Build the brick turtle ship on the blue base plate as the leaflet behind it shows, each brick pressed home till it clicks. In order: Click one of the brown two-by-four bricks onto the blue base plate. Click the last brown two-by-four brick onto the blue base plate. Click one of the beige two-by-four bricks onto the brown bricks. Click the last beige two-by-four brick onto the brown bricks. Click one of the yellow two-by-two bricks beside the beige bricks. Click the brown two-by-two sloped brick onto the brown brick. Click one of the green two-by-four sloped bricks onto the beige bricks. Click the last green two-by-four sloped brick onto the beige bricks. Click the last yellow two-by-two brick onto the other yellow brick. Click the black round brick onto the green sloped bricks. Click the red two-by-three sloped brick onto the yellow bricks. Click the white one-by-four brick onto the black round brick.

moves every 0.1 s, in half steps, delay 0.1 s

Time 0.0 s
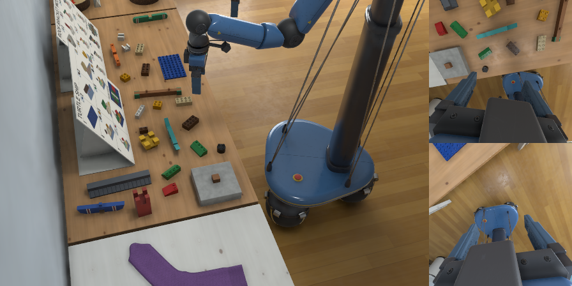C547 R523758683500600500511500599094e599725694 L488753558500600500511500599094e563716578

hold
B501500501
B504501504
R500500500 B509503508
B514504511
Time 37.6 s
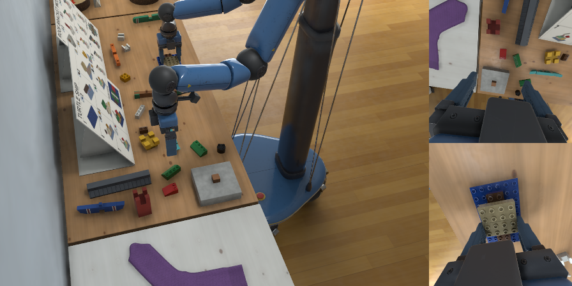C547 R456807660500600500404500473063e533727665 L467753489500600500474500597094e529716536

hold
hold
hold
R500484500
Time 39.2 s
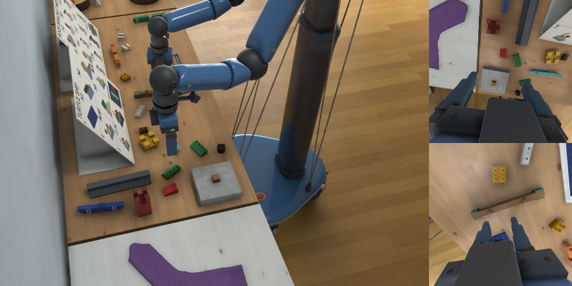C547 R450797616500600501400500501042e518724655 L467753489500600500474500597094e529716536

R487502416500516500500
R492508440500510500500
R495512465498506500500
R498508486
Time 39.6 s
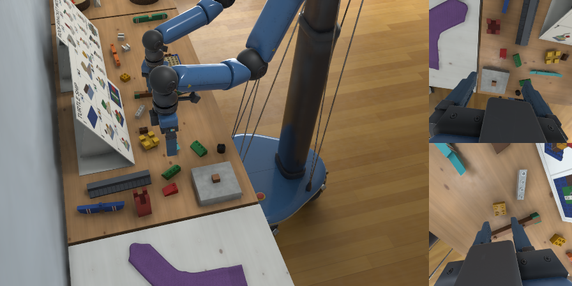C547 R447799598500600501401500513042e509720645 L467753489500600500474500597094e529716536

hold
hold
hold
R498514500
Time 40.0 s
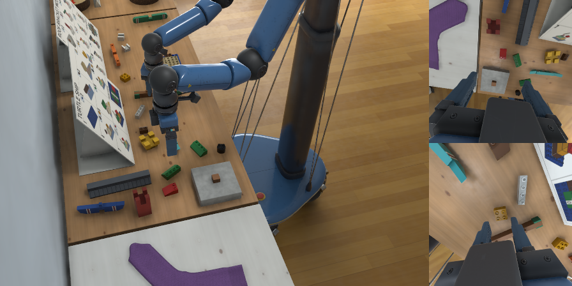C547 R447800596500600500401500514042e508720644 L467753489500600500474500597094e529716536

R498532500
R500544500
R500550500
R500546500
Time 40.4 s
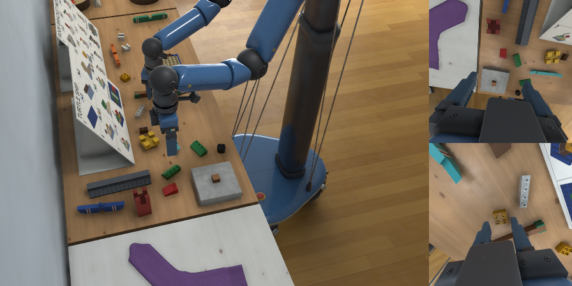C547 R447806596500600500401500514042e505718642 L467753489500600500474500597094e529716536

R502536502
R500518500
R500504500
hold
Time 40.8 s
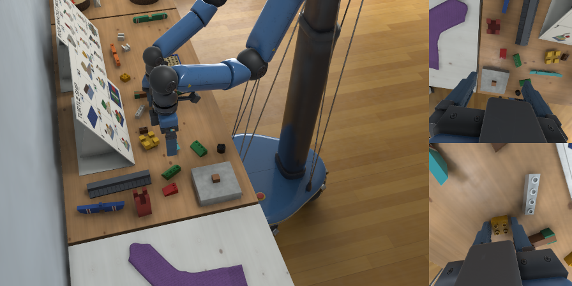C547 R447814596500600500401500514042e502716639 L467753489500600500474500597094e529716536

R502498500500500500460
R500498500500500500460
R500500500500500500460
hold
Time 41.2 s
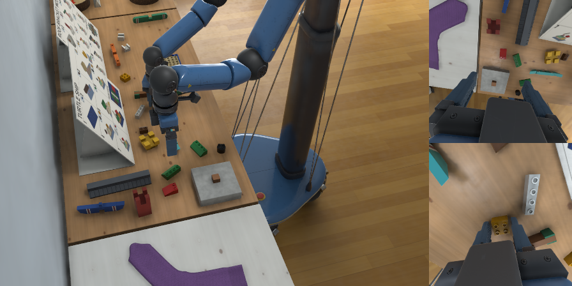C547 R447814596500600500401500514042e502716639 L467753489500600500474500597094e529716536

hold
R500498500500500500469
hold
hold
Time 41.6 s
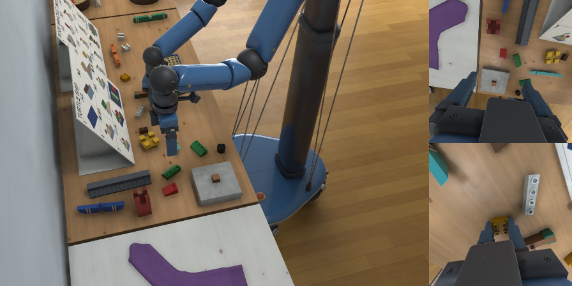C547 R447814596500600500401500514030e502716639 L467753489500600500474500597094e529716536

hold
R500486500
R500468500
R499450504
R502438514500498500500
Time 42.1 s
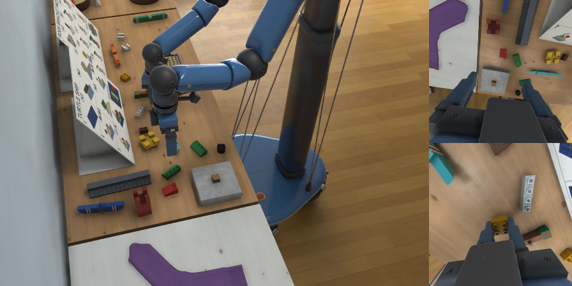C547 R447809596500600500401500514030e504717641 L467753489500600500474500597094e529716536

R505442541500494500500
R507456570500488500500
R508476588500486500500
R509492598502486500500
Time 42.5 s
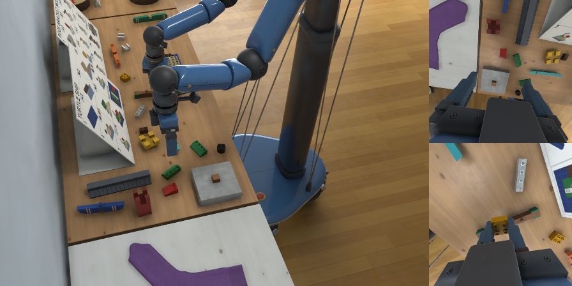C547 R447797607499600499400500508030e512722649 L467753489500600500474500597094e529716536

R508498602502484498500
R509500600500484498500
R509500598500484500500
R509498598502484500500
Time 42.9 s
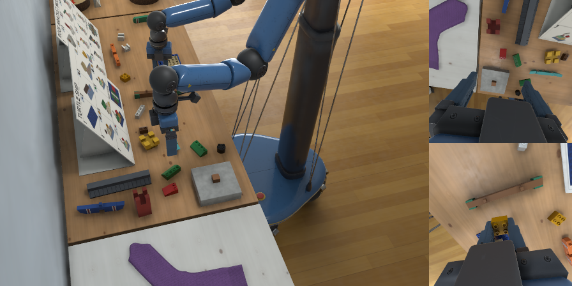C547 R449797629500600499400500496030e521725659 L467753489500600500474500597094e529716536

R509498598502484500500
R509500598502484500500
R507500598502486500500
R507500598502486500500
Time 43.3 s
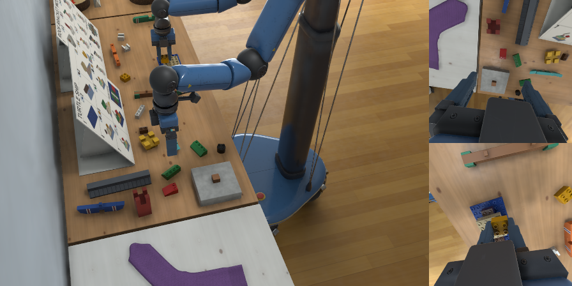C547 R451796651500600499401500484030e528727664 L467753489500600500474500597094e529716536

R506504590502486500500
R506508575502488500500
R505514551502492500500
R502518529500496500500
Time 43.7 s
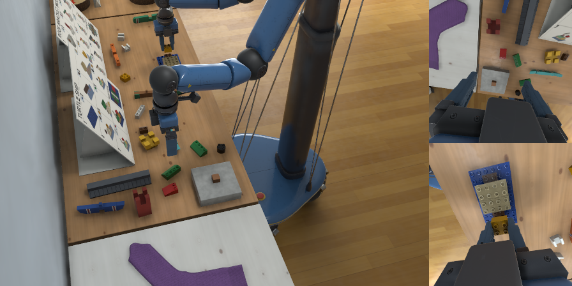C547 R453798669500600500403500474030e531727666 L467753489500600500474500597094e529716536

R500512512500498500500
hold
hold
R498510500
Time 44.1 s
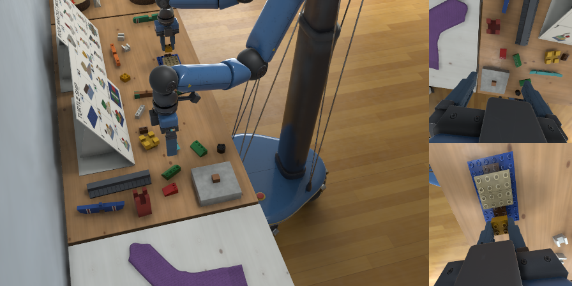C547 R453800672500600500404500473030e531727666 L467753489500600500474500597094e529716536

R498518500
R498520500
R500520500
R500516500
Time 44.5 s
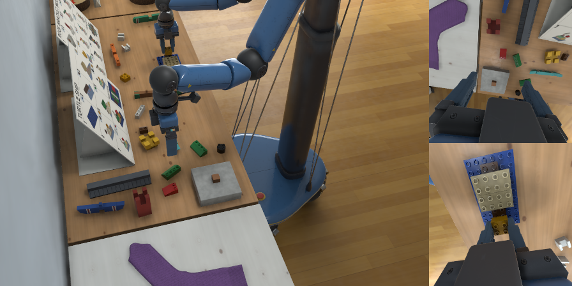C547 R452804672500600500404500473030e530727666 L467753489500600500474500597094e529716536

R500512500
R500508500
R502506500
R500508500
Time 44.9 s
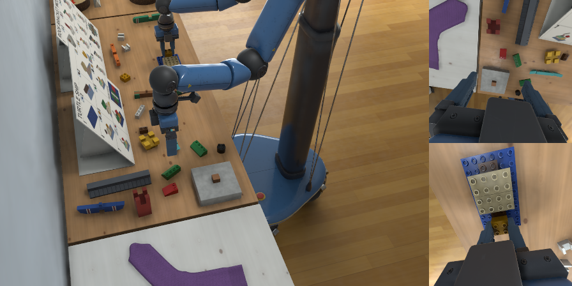C547 R452806672500600500404500473030e529727666 L467753489500600500474500597094e529716536

R500512500
R500518500
R500522500
R500524500
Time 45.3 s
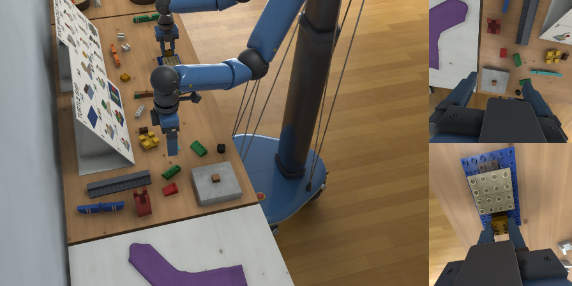C547 R452807672501600500404501473030e528726666 L468753489500600500474500597094e529716536

hold
hold
R500508500
R500500500500500500511
hold
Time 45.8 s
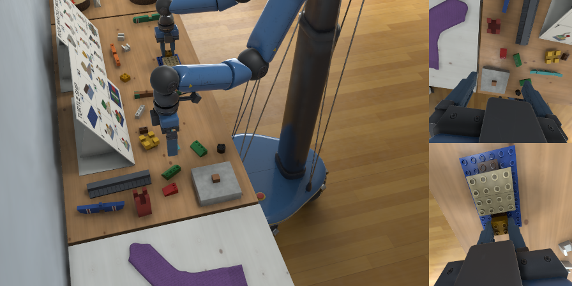C547 R452808672500600500404500473030e528727666 L468753489500600500474500597094e529716536

hold
hold
hold
hold
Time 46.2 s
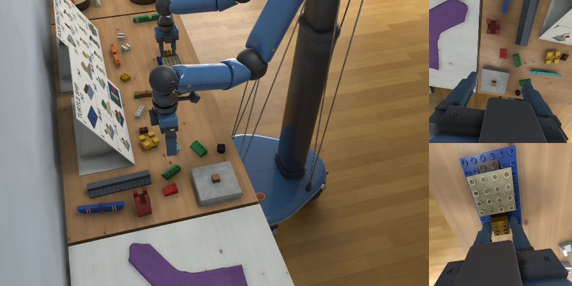C547 R452808672500600500404500473041e529727666 L467753489500600500474500597094e529716536

hold
hold
R500486500
R502472498
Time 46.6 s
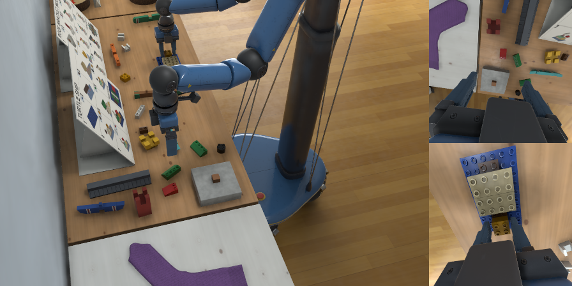C547 R452808672500600500404500473041e529727666 L467753489500600500474500597094e529716536

R502458498
R502448500
R500454500
R498468500
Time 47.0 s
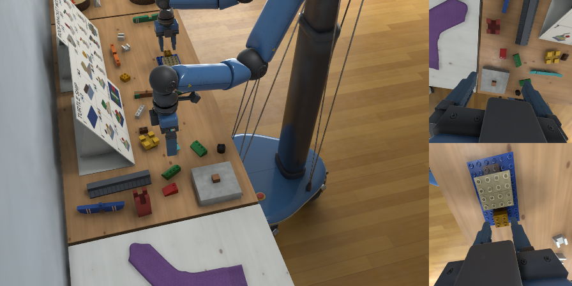C547 R453799671500600500404500473041e531727666 L467753489500600500474500597094e529716536

R500484500
hold
R500500500
hold
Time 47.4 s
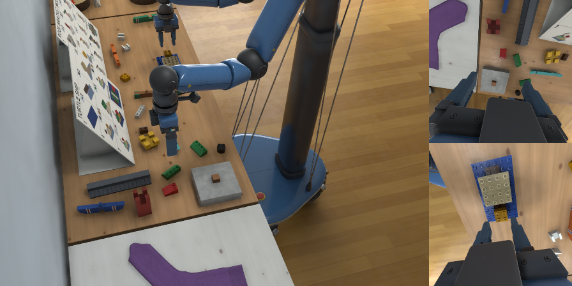C547 R452794671500600500404500473041e532727666 L467753489500600500474500597094e529716536

B500501501
B503506508
B510516522
B517529538
B522540551
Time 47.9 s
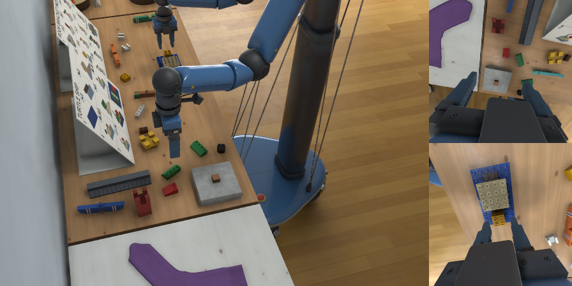C547 R450795666500600499405500470041e529727661 L471752485500600499471501596094e531716531

B526547560
B528551566
B528552568
B526550566
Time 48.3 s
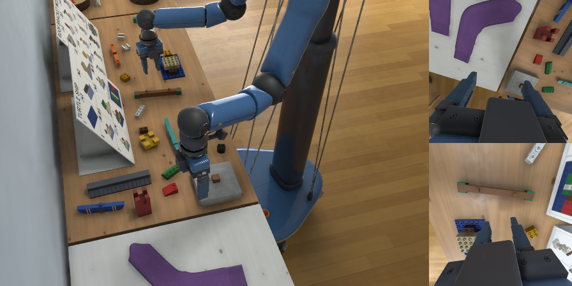C547 R438795619500600500411500453041e517727631 L491754444500600500454500589094e543716503

B523544559
B519536548
B515526536
B509515521
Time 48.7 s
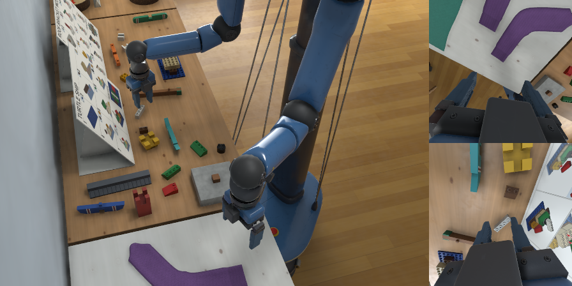C547 R437794573500600501422500438041e512727599 L521754410500600500439500579094e560716478

hold
hold
hold
hold
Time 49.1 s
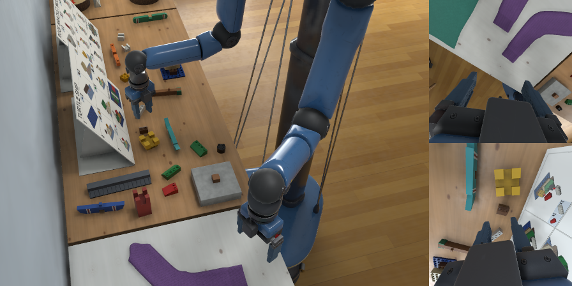C547 R437794564500600501424500435041e511727593 L527754405500600500436500577094e564716473

hold
hold
hold
hold
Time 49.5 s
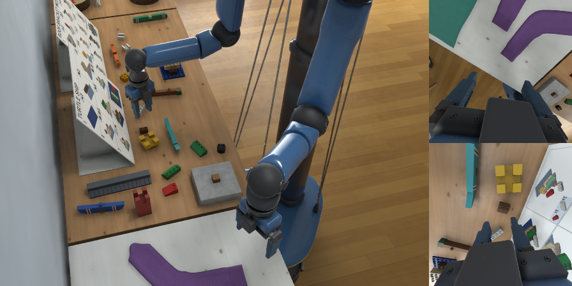C547 R437794565500600500424500435041e511727593 L527753406500600500436500577094e564716473

hold
hold
R500500502500506500500
R500502498500512500500
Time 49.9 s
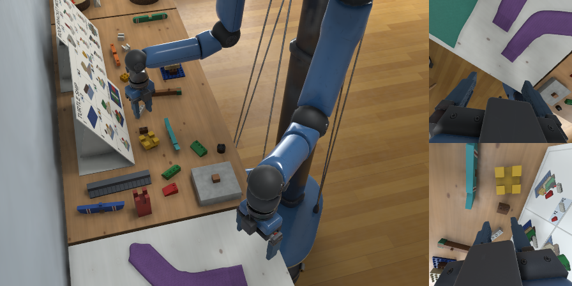C547 R437795564500600500424500435041e511727593 L527753406500600500436500577094e564716473

R499504496500520500500
R497506496500526500500
R496506497500530500500
R496508497500534500500
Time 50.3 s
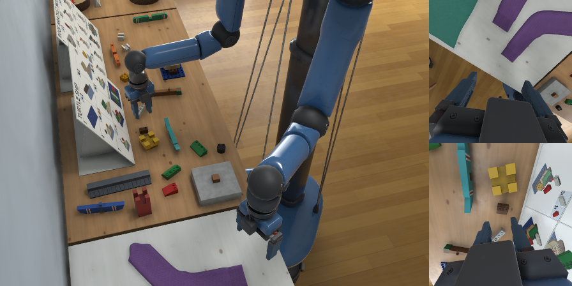C547 R437795564500600500415500447041e511727592 L527753405500600500436500577094e564716473

R496508497500534500500
R498508498500530500500
R498512498500520500500
R500516498500512500500
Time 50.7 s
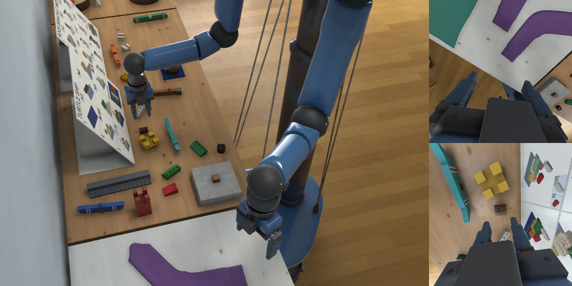C547 R436797563500600500405500470041e510727592 L527753406500600500436500577094e564716473

hold
R500502500
hold
hold
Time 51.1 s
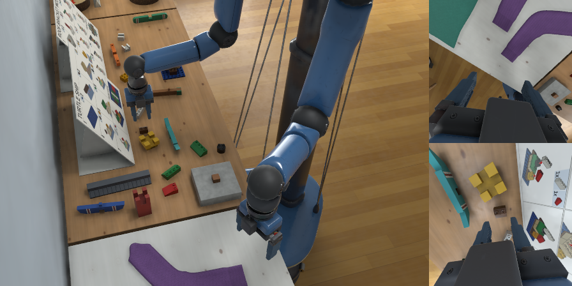C547 R436800563500600500403500475041e509727592 L527753405500600500436500577094e564716473

R500514498
R501532496500502500500
R501546496
R500550498
